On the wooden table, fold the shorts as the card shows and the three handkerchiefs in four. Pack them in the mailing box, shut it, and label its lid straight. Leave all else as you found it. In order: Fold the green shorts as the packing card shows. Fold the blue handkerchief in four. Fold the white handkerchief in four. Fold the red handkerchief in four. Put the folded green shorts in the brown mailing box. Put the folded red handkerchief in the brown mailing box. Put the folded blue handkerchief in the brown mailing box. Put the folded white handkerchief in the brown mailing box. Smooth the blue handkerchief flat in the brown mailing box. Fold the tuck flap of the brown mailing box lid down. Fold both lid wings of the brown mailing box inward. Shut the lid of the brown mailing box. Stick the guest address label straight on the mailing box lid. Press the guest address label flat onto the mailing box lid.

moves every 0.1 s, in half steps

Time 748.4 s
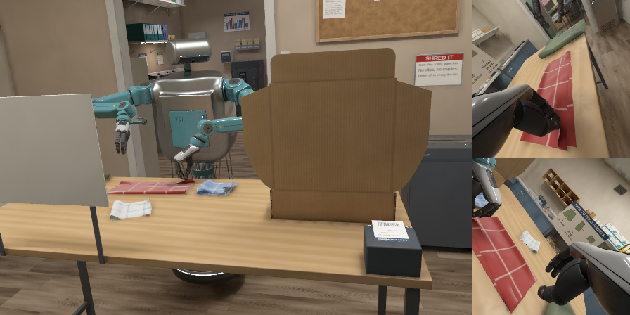C515 R366595660491594467508467406029t515525624i521569625m504569625e306558739 L434622640500600500591500540000t514457624i520449625m504451625e524572674

L515506504
L513506504
L510508500
L508510499
L506512499
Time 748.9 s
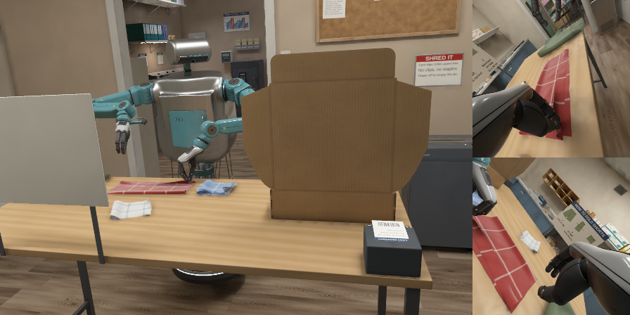C515 R366595660491594467508467406029t515525624i521569625m504569625e306558739 L437624640500600500592500540000t514457624i520449625m504452625e527572676

L504512499
hold
hold
hold
L502504502
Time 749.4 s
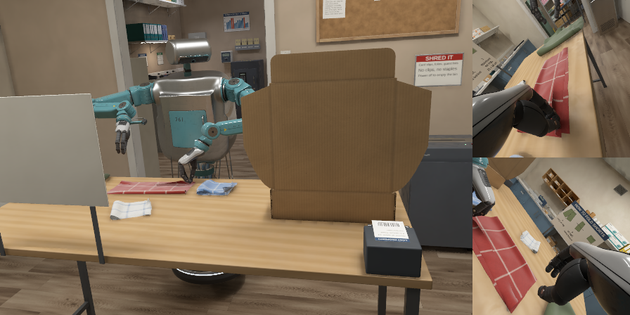C515 R366595660491594467508467406029t515525624i521569625m504569625e306558739 L438625640500600500591500540000t514457624i520449625m504452625e527572676

L503506504
L503504504
L503500504
L505500505
L505500505
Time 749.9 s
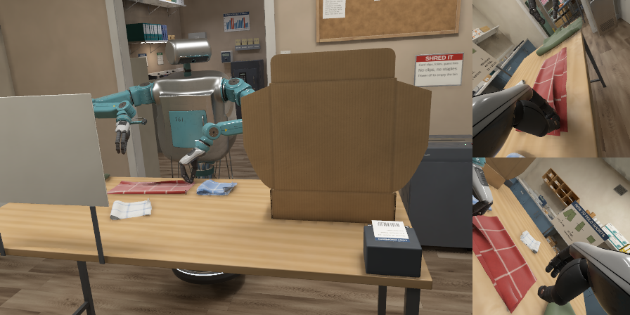C515 R366595660491594467508467406029t515525624i521569625m504569625e306558739 L439626641500600500592500540000t514457624i520449625m504452625e528573677

L503492504
L500486502
L500482500
L498480502
L492474503
